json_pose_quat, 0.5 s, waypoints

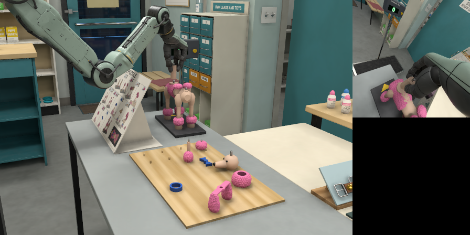R 674 309 1032, 0 0 -100, 82 57 0, 17, tips 20 37 149, 31 73 150, 8 72 150, -14 51 67. Camera 206 -1209 1327, 29 90 -32, 95 -30 0
{"arm": {"position": [0.674, 0.309, 1.032], "rotation": [0.002, -0.465, -0.885, -0.001], "gripper": 0.017, "thumb": [0.020, 0.037, 0.149], "index": [0.031, 0.073, 0.150], "middle": [0.008, 0.072, 0.150], "ring": [-0.014, 0.051, 0.067]}}

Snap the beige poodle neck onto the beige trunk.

{"arm": {"position": [0.674, 0.308, 1.025], "rotation": [-0.008, -0.465, -0.885, 0.000], "gripper": 0.002, "thumb": [0.021, 0.051, 0.145], "index": [0.030, 0.067, 0.148], "middle": [0.007, 0.065, 0.147], "ring": [-0.013, 0.051, 0.068]}}
